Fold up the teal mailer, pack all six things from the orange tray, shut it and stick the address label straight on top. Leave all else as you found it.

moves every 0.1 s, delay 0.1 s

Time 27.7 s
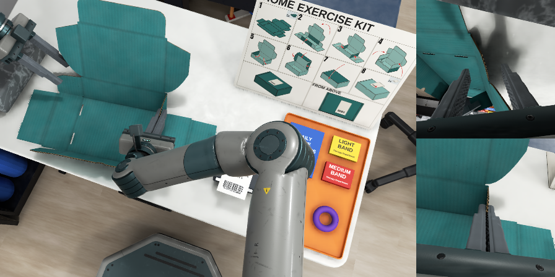C575 R473743335513561578598500483002e537659284 L403742362562572468517528595055e347665304

L532517481479496492500
L535521477481493491500
L532519479484492491500
L522513485e513528495
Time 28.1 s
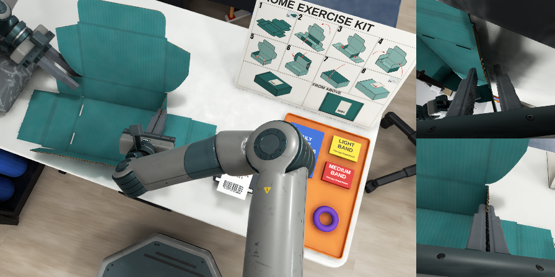C575 R473743335513561578599500483002e537659284 L413748357569556455517548586030e360676309

L511505492
hold
hold
hold
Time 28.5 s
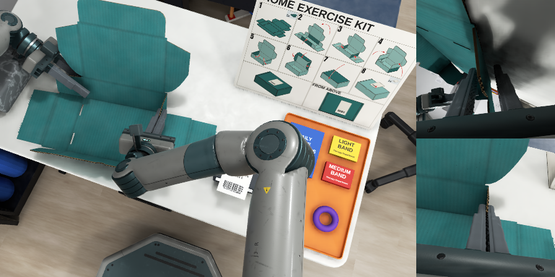C575 R473743335513561578598500483002e537659284 L419752354574548454516554582030e362683307

L501498498500500500470
hold
hold
hold
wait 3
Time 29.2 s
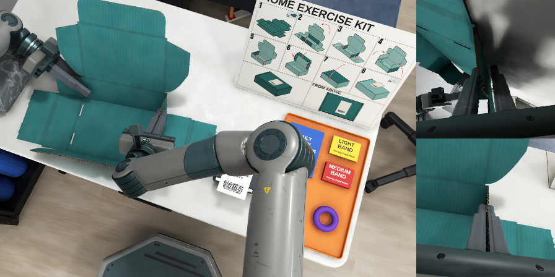C575 R473743335513561578599500483002e537659284 L419752353574548454516555582004e362683307

hold
R501499499501500499526
hold
L500499499
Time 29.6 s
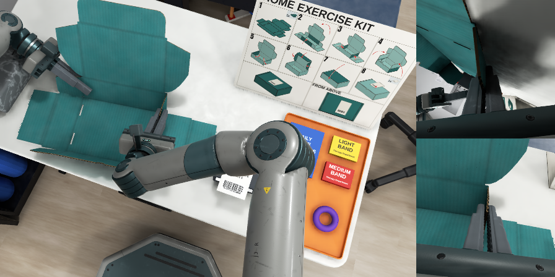C575 R473743335514561578599500483022e537659284 L419752353574548454516555582002e362683307

hold
R499493491
R496480474
R495471463500501502500 L501498500503500500500
